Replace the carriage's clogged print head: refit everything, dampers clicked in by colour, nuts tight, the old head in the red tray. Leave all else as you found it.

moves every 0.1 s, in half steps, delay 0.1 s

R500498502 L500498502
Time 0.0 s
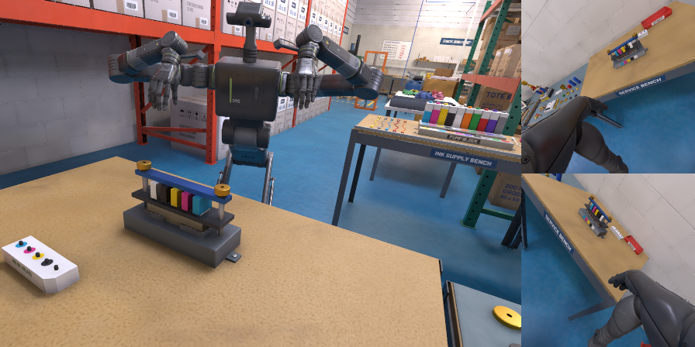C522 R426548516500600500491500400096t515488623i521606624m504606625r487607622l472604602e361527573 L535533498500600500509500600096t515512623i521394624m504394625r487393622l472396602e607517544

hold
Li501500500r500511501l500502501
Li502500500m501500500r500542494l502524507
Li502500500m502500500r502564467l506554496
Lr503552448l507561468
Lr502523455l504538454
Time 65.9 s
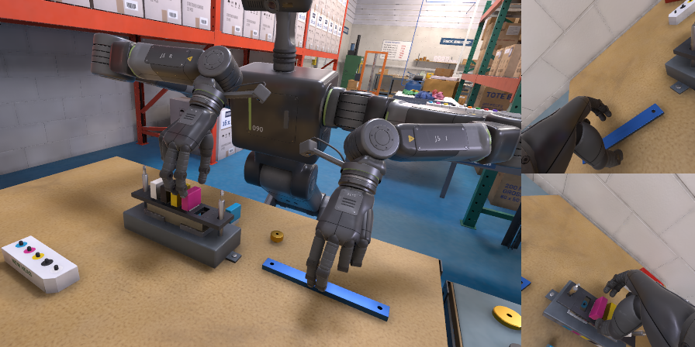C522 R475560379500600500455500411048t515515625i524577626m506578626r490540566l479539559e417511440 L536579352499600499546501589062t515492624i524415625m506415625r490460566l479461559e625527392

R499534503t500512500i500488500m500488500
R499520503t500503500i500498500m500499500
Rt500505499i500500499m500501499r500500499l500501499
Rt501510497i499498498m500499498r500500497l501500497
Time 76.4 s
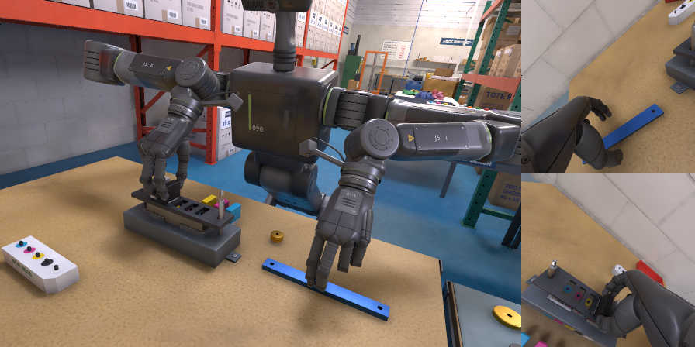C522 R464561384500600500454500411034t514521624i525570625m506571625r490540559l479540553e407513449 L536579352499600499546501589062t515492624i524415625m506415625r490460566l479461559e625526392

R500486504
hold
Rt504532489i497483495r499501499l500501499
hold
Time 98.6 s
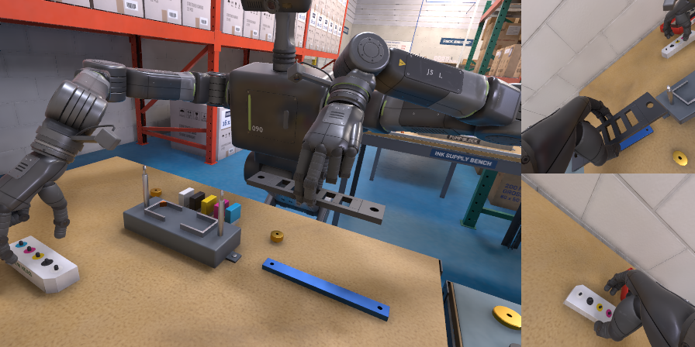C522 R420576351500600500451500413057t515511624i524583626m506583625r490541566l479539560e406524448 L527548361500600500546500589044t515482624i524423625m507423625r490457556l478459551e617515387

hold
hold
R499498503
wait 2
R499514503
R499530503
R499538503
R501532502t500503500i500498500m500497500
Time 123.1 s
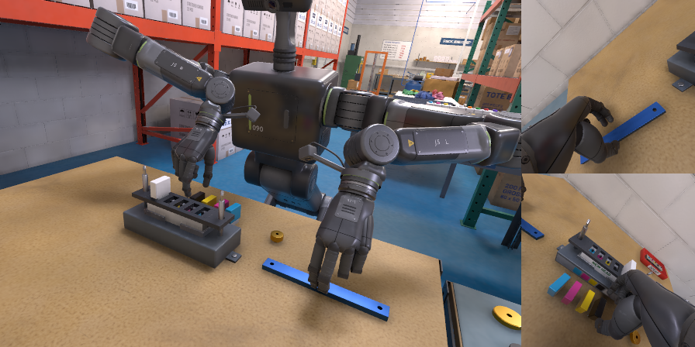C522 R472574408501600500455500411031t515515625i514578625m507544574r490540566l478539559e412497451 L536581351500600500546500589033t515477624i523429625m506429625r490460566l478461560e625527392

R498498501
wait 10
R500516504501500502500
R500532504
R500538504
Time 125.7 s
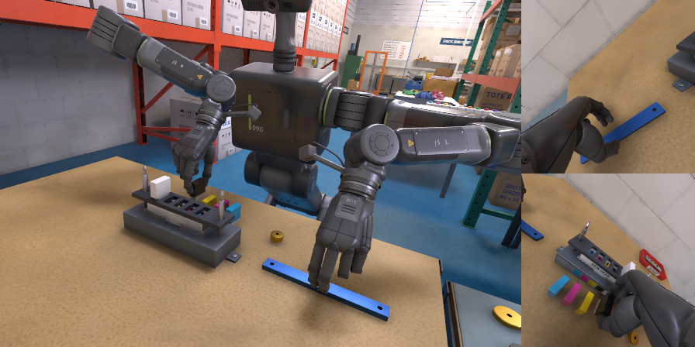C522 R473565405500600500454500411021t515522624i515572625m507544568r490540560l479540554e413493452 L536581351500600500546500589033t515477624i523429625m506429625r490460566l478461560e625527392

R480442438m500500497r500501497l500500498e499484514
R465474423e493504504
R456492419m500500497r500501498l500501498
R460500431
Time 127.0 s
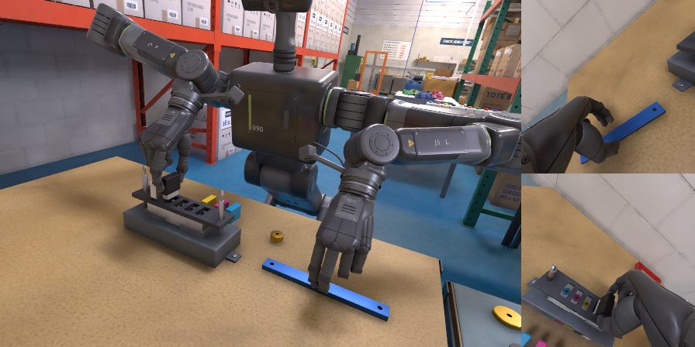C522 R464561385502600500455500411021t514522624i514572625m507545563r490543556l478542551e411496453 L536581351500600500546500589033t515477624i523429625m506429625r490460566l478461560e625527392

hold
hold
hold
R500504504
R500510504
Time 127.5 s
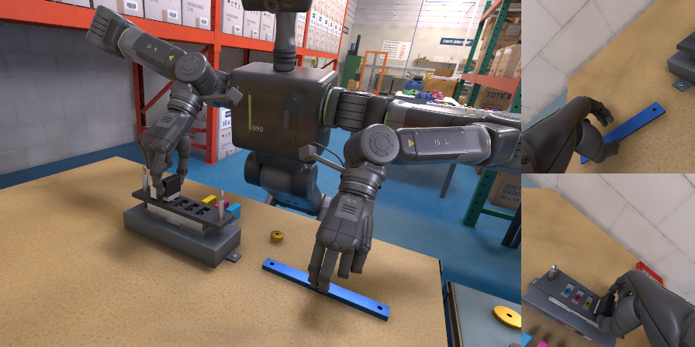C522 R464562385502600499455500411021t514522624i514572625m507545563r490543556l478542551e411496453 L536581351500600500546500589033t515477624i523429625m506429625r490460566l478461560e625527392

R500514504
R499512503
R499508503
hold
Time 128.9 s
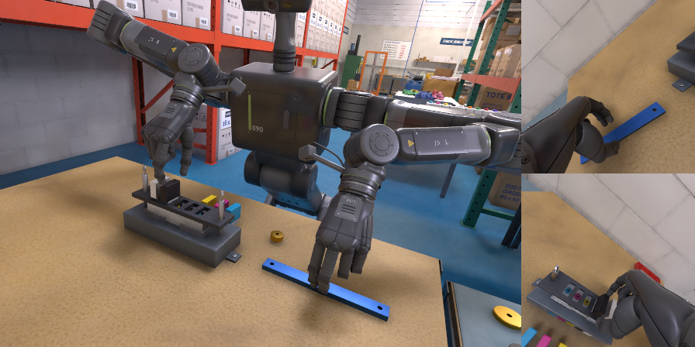C522 R468556389502600499454500411029t514517624i514577625m507544564r490543556l478542551e412491455 L536581351500600500546500589033t515477624i523429625m506429625r490460566l478461560e625527392

R561524574501500502500i501501500m500498507r500498504l500498504
R550562564501500502500m500500506r500499507l501498506
R536584546501500502500m500501504r500499505e527524454
R524580532m499501503r500499505l501499504e525526457
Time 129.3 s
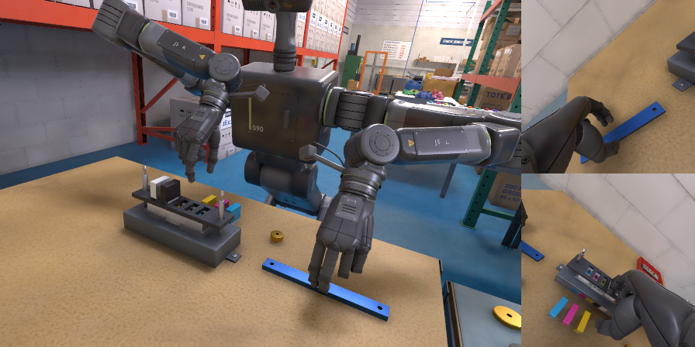C522 R478565402500600500454500411030t515515624i515578625m507543572r490541564l479539557e417492449 L536581351500600500546500589033t515477624i523429625m506429625r490460566l478461560e625527391

R517558523r500500502
R508528514m500500501r500500501l500500501
R501510506
R499500503
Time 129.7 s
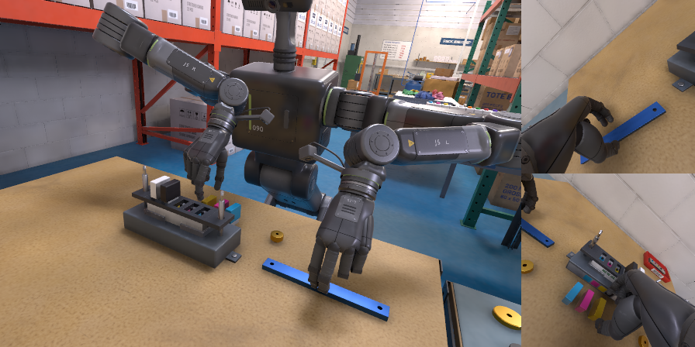C522 R480574404500600500454500411031t515515624i515578625m506543574r490540566l479539559e420495445 L536581351500600500546500589033t515477624i523429625m506429625r490460566l478461560e625527391

hold
hold
R498516501
R498532501
R497540504
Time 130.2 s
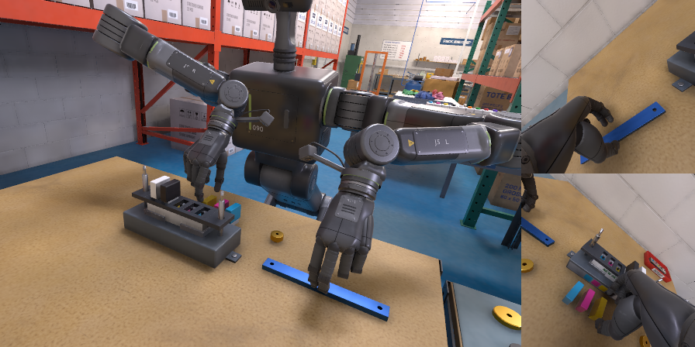C522 R480577404500600500454500411031t515515624i515578625m506543574r490540566l479539559e420497443 L536581351500600500546500589033t515477624i523429625m506429625r490460566l478461560e625527391

R499532503t501503500i500498500
R499520503t501508500i500492500
R499510503t500512500i500488500
Rt500507500i500492500
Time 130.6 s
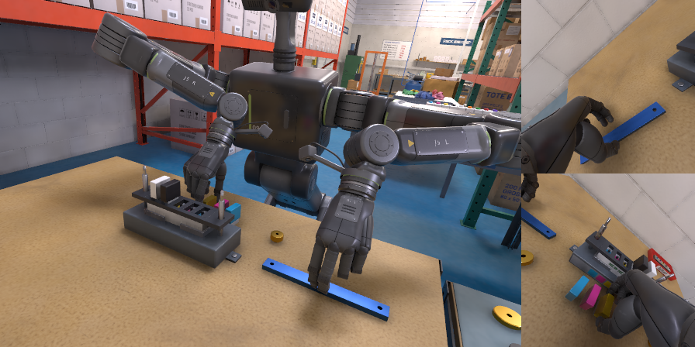C522 R480582404500600500455500411022t515521624i515573625m506543574r490540566l479539559e420501441 L536581351500600500546500589033t515477624i523429625m506429625r490460566l478461560e625527391

Rt500503499i500497499
R499496503t501508498i501492498m500500497r500500497l501501498
R499490503t501513497i502488497
R498468501m500500497r500500497l501500497e504476512
R498446501t501514497i502486497m500500497r500500497l500500498e498464522
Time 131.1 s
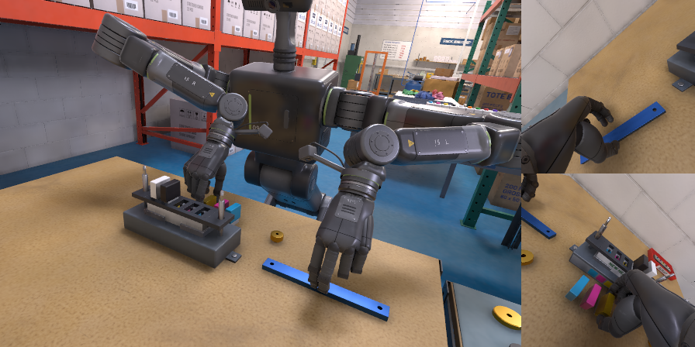C522 R480581404500600500454500411021t515522624i515572625m507543571r490540563l479540558e420499442 L536581351500600500546500589033t515477624i523429625m506429625r490460566l478461560e625527391

R500418496m500500497l500500498e499448532
R500404487m500500497r500500497l500500498
R486414462m500500497r500500497l501501498
R472442440
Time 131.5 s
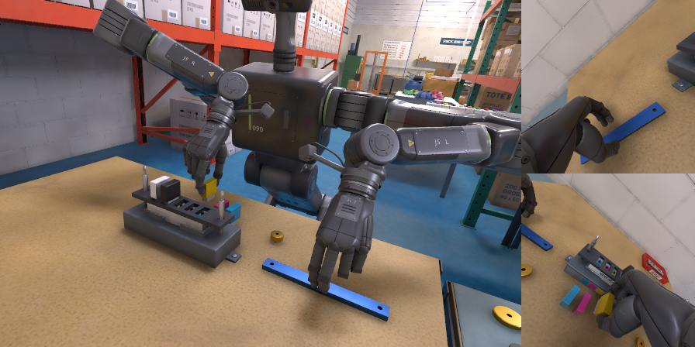C522 R479563401500600500455500411021t515522624i516572625m507544567r490540560l479540554e419490449 L536581351500600500546500589033t515477624i523429625m506429625r490460566l478461560e625527392

R459474424m500500497r500501497l500501498
R457492421
R463500431e498514492
R472498449m500501498r499501499l500501498
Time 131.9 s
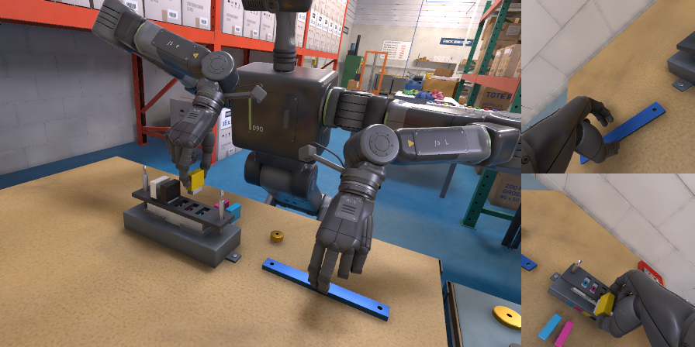C522 R472561385500600501454501411021t515522624i516572625m507544565r490541557l479541552e417493449 L536581351500600500546500589033t515477624i523429625m506429625r490460566l478461560e625527391

R484498475498500501500
hold
Rr500501499
R499498503
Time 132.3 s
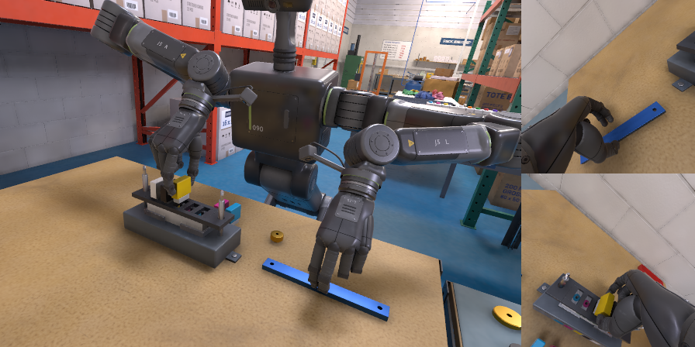C522 R470561382500600500454500411021t515522624i516572625m507545563r490542556l478542551e417494448 L536581351500600500546500589033t515477624i523429625m506429625r490460566l478461560e625527392

hold
R499500503
R499504503499502498500
R499506503
hold
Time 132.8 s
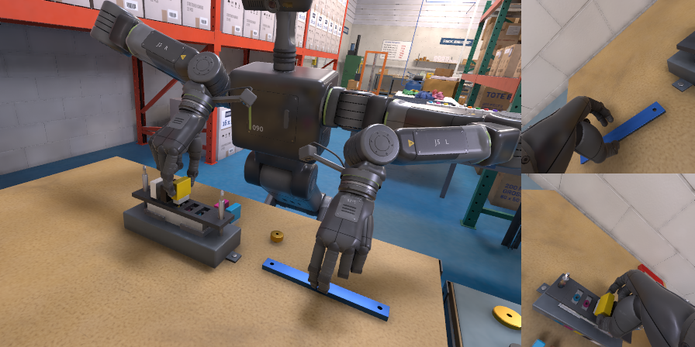C522 R470562382501600500454500411021t515522624i516572625m507545563r490542556l478542551e417494448 L536581351500600500546500589033t515477624i523429625m506429625r490460566l478461560e625527392

R499500503
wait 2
R497502504
R497508504
R497514504
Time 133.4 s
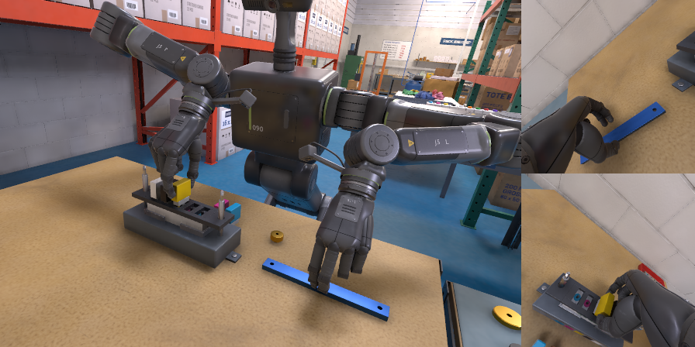C522 R469562382501600500454500411021t515522624i516572625m507545563r490542556l478542551e416495448 L536581351500600500546500589033t515477624i523429625m506429625r490460566l478461560e625527392

R499514503
hold
hold
hold
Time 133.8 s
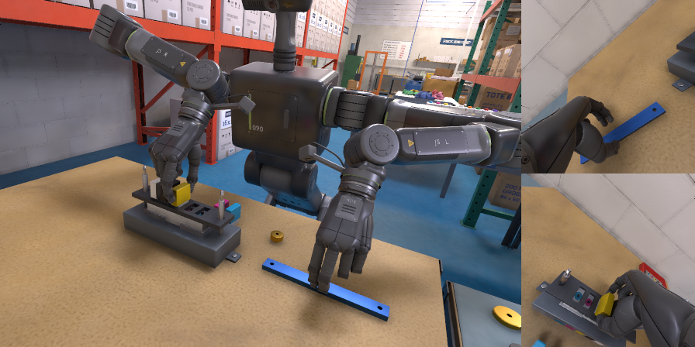C522 R469564382501600500454500411021t515522624i516572625m507545563r490542556l478542551e416496447 L536581351500600500546500589033t515477624i523429625m506429625r490460566l478461560e625527392

Rt501507499i500493499
Rt500499500i500499500
R499498503i500501500
R499494503t500498500i501502500
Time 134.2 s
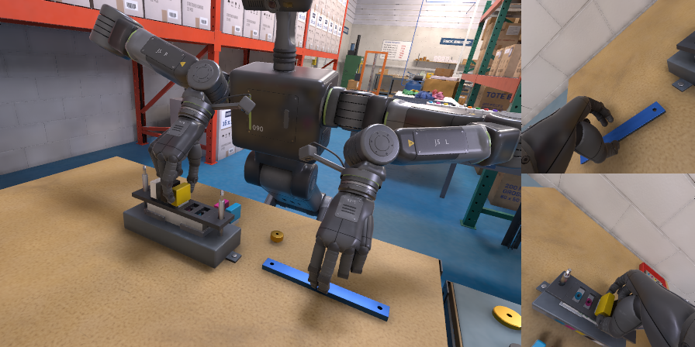C522 R469564382501600500454500411023t515521624i515573625m507545563r490542556l478542551e416496447 L536581351500600500546500589033t515477624i523429625m506429625r490460566l478461560e625527392

R499472503t500498500i500502500
R504452507t500497500i500502500
R523446526t500497500i500502500m500500501
R544458549t500497500i500502500m500499505r500500503l500499504e522462506
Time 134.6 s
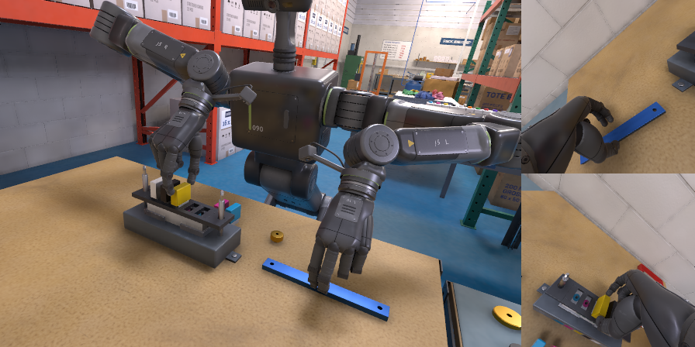C522 R471558384501600500453500411027t515518624i515576625m507545563r490542556l478542551e417493449 L536581351500600500546500589033t515477624i523429625m506429625r490460566l478461560e625527392

R565488565i500502500m500500506r500499504l500499503
R569520569m500500506r500498507l501498506
R560560561501498502500t500499500m500500506r500499504l500499503
R541584546m500499505r500500504l500500503e534526454
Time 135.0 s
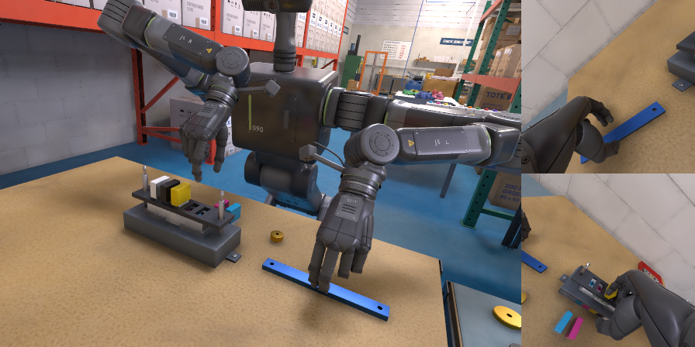C522 R483560396500600499454499411030t515516624i515577625m507544570r490541562l479540556e423489445 L536581351500600500546500589033t515477624i523429625m506429625r490460566l478461560e625527392

R526582531i500501500r500500502l500500502e530528459
R518558520r500500502
R508530511r500500502
Rr500500502l501500501
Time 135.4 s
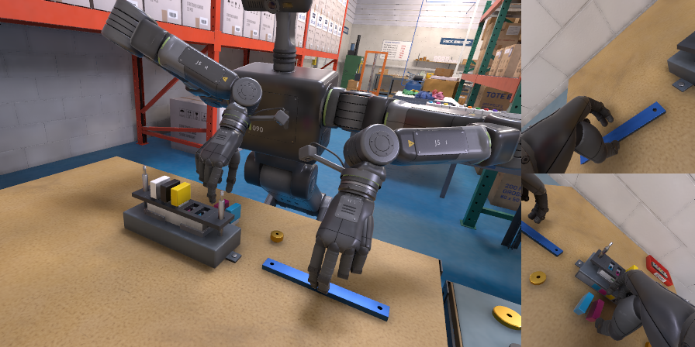C522 R487573400500600500454500411030t515516624i515578625m507543574r490541565l478540558e428494439 L536581351500600500546500589033t515477624i523429625m506429625r490460566l478461560e625527391

hold
R499498503r500499501
Rl500499501
R499508503
R499524503
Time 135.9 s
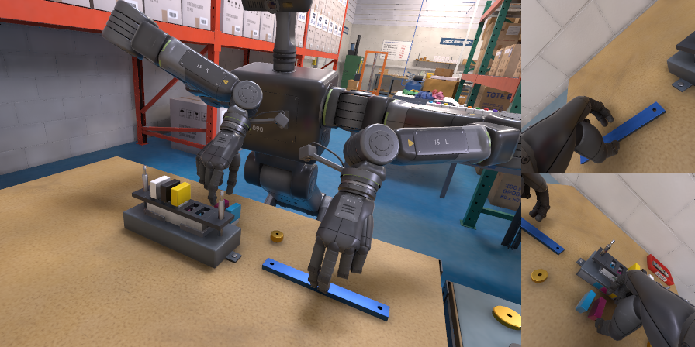C522 R487574400500600500454500411030t515516624i515578625m507543574r490540566l479539559e428494439 L536581351500600500546500589033t515477624i523429625m506429625r490460566l478461560e625527391

R499534503
R499536503
R498526501t500505500i500495500
R499516503t500511500i500489500
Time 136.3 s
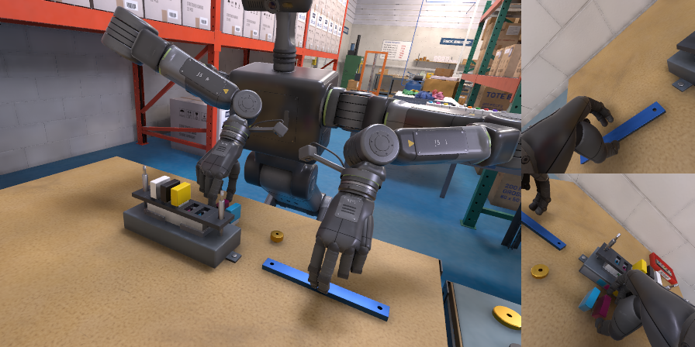C522 R487581400500600500454500411029t515516624i515577625m507543574r490540566l479539560e428499436 L536581351500600500546500589033t515477624i523429625m506429625r490460566l478461560e625527391

R499506503t500511500i500489500
Rt500501500i500499500
R499498503t501505499i501495499m500500499r500501498l500501498
R499494503t501510497i501489497m500500497r500500497l501500497
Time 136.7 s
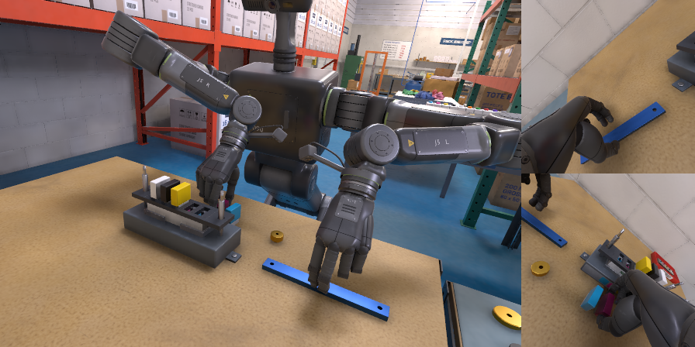C522 R487582400500600500454500411022t515521624i515573625m507543574r490540566l478539559e428499436 L536581351500600500546500589033t515477624i523429625m506429625r490460566l478461560e625527391

R499480503t501512497i501487497r500500497l501501497
R499458503t501514497i501485497m500500497r500500497l501501497
R496430500i502486497m500500497r500500497e490458528
R491406496m500500497r500500497l500500498e488444541
